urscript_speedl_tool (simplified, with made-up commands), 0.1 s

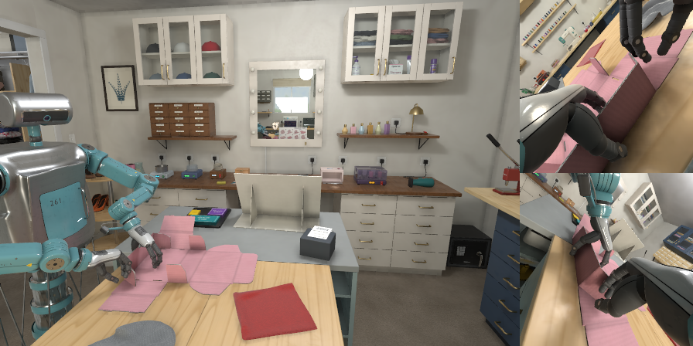R -460 537 855, 23 94 25, 62 -34 71, 12, tips 15 33 124, 21 60 125, 4 60 125. L -431 569 998, 2 100 0, -93 2 37, 76, tips 15 -1 124, 21 -92 125, 4 -92 125. Base. Camera 585, 0 22 97, 100 1 0

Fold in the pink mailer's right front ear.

right: speedl(in_tool([-0.008, 0.070, 0.024, 0.10, 0.16, -0.42]), a=5)
right: rq_move(222)
right: set_thumb([0.000, 0.000, 0.000])
right: set_index([0.000, 0.000, 0.000])
right: set_middle([0.000, 0.000, 0.000])
left: speedl(in_tool([0.000, 0.000, 0.000, 0.00, 0.00, 0.00]), a=5)
left: rq_move(38)
left: set_thumb([0.001, 0.000, 0.011])
left: set_index([0.000, 0.000, 0.000])
left: set_middle([0.000, 0.000, 0.000])
set_base([0.000, 0.000, 0.00])
